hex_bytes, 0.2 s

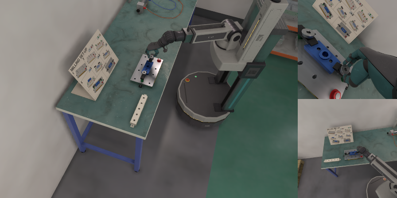R 112 1323 1279, -1 100 0, -99 0 16, 26, tips 7 26 121, 26 66 123, 6 68 124, -8 29 64, -17 31 56. Base. Camera 1415, 6 83 55, 100 -7 0

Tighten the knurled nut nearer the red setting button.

80E7FB7DF800800800B1D8047D380280483080180182080580680080E800800800800800800
